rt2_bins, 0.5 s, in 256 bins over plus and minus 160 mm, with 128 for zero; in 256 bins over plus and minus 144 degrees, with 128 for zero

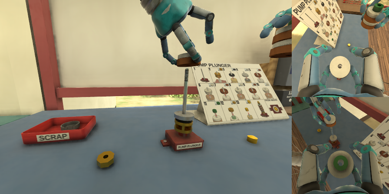R 434 -239 266, 27 72 -64, 52 -67 -53, 67, tips 0 -37 123, 37 0 123, 0 43 123, -43 0 123. L 456 -68 252, 38 -66 -64, -40 -74 53, 66, tips 0 37 123, 36 0 123, 0 -43 124, -43 0 123. Base. Head 8 10. Camera 170 13 178, 98 14 -17, 14 -99 0

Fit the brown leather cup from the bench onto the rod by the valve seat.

0 128 128 128 128 128 128 150 128 128 128 128 128 128 128 128 128 128 128 128 128 130 119 128 128 128 151 128 128 128 128 128 128 128 128 128 128 128 128 128 128 128 128 128
